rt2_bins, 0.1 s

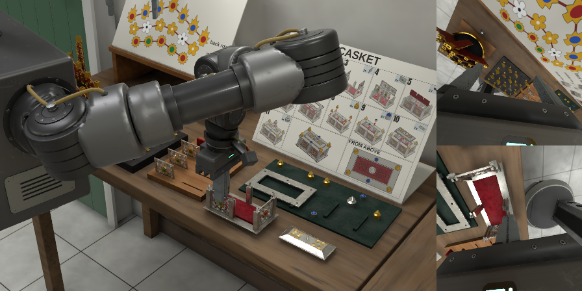R 406 -211 59, 0 0 -100, -97 -22 0, 1. L 535 318 288, 0 0 -100, 64 -77 0, 110. Base. Camera -223 -975 788, 54 66 -52, 78 -63 1

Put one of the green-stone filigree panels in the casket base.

0 128 128 128 128 128 128 217 128 128 128 128 128 128 0 128 128 128
